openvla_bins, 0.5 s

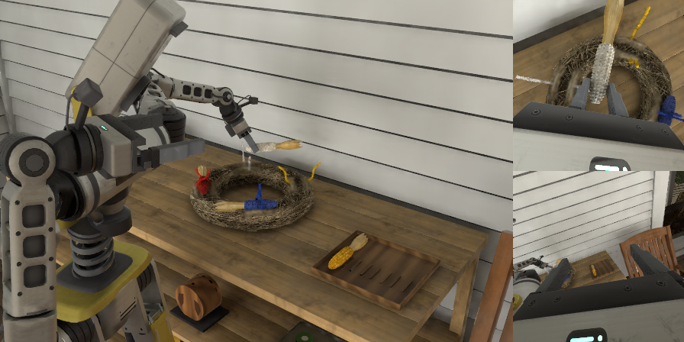R -121 -56 799, 79 -19 58, 61 37 -70, 110. L -9 -83 1847, 49 74 46, 21 41 -89, 31. Base. Camera 864, 0 -91 -42

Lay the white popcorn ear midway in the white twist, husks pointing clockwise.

128 128 128 128 128 128 255 88 114 183 127 139 133 46 128 128 128
